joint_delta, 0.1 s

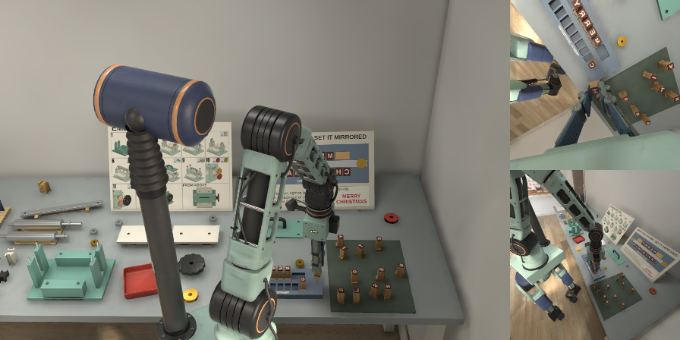R joints -30 16 2 127 -2 37 81, 345 195 928, 1 -1 -100, 74 67 0, 17. Torso joints 357. Base. Camera -286 -713 2015, 37 73 -58, 88 -47 -4

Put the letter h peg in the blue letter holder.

R471501539513488489452492 B500500500
